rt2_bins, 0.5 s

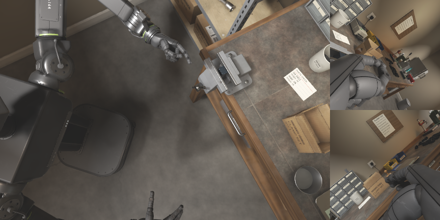R 529 -80 183, 13 99 -8, 99 -12 10, 81, tips 13 -10 103, 18 89 104, 3 90 105, -11 90 102, -24 88 86. L 421 333 251, 40 -91 9, -91 -39 13, 0, tips 28 -66 80, 24 -92 102, 4 -33 54, -8 -32 50, -19 -32 46. Camera 478 67 936, -5 17 -98, 95 30 0

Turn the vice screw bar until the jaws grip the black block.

0 128 128 128 128 128 128 0 128 128 128 128 128 128 128 128 128 128 128 128 128 128 128 135 92 56 73 114 147 255 128 128 128 128 128 128 128 128 128 128 128 128 128 128 128
